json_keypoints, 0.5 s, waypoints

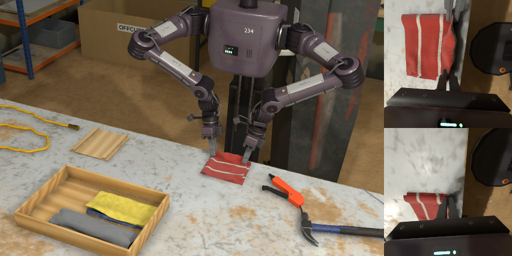R 371 -5 23, 20 22 -95, -98 -1 -21, 5. L 369 127 24, 20 -19 -96, -98 -1 -21, 6. Base. Camera 1890 453 1114, -80 -29 -53, -36 93 3
{"right": {"points": [346.9, -32.3, 137.3, 382.9, -5.3, 25.4, 358.8, -5.5, 20.3]}, "left": {"points": [344.6, 149.8, 138.9, 356.2, 127.1, 20.9, 381.7, 127.3, 26.2]}, "base": [0.0, 0.0, 0.000]}

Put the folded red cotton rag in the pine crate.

{"right": {"points": [373.6, -37.6, 198.9, 407.5, -10.0, 86.4, 382.4, -10.3, 81.7]}, "left": {"points": [371.8, 144.6, 199.5, 381.1, 122.2, 81.3, 406.6, 122.3, 86.1]}, "base": [0.1, 0.0, 0.000]}
